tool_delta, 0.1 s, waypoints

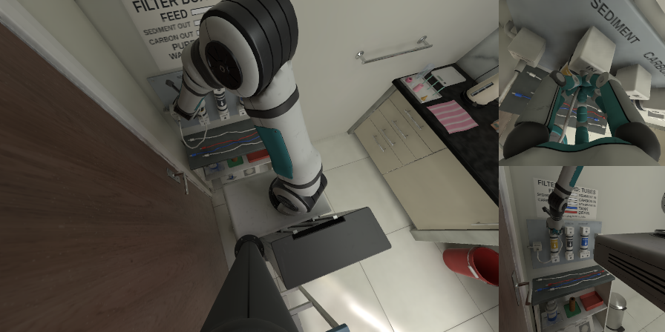R -257 611 577, -18 64 75, 97 24 3, 8, tips 0 -11 145, 10 -3 145, 4 8 144, -9 13 146, -15 -6 146. Base. Camera 1013, 0 93 36, 100 0 0

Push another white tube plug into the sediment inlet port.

R503499501500501500492t500502499i496501498m499496498r505492496l507504496 B500500500
